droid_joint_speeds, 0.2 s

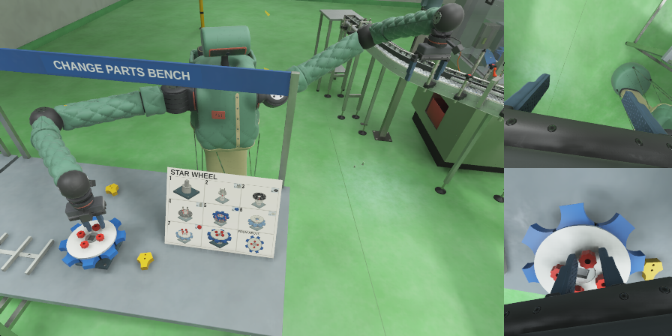R joints 89 76 -85 110 -89 94 -157, 677 -512 115, 0 0 -100, -19 98 0, 33. L joints 35 119 -11 98 119 -112 2, 418 738 514, 0 0 -100, 0 -100 0, 110. Torso joints 584. Base. Camera 1390 -73 970, -74 12 -66, 14 99 3

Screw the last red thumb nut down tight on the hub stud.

[-0.01, 0.00, 0.01, 0.00, 0.00, 0.01, 0.29, 1.00, 0.00, 0.00, 0.00, 0.00, 0.00, 0.00, 0.00, 0.00, -0.001, 0.000, 0.000, 0.00]
